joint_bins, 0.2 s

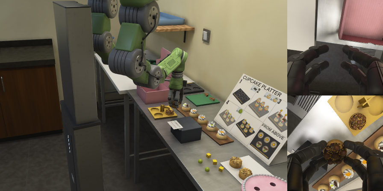R joints -33 -28 73 54 41 -122 34, 395 2 118, 0 -1 -100, 76 65 -1, 30, tips 19 -22 146, 18 24 146, -18 24 146, -18 -24 146. L joints 44 -19 59 68 52 -137 98, 356 462 144, 0 0 -100, 0 -100 0, 24, tips 18 20 147, 18 -20 147, -18 -20 147, -18 20 146. Torso joints 840. Base. Camera -341 -1073 724, 41 82 -40, 90 -45 2

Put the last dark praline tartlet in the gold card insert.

108 144 122 112 123 136 149 31 128 128 128 128 128 128 128 128 128 128 128 128 128 128 128 128 128 128 128 49 128 128 128 128 128 128 128 128 128 128 128 128 128 128 128 128
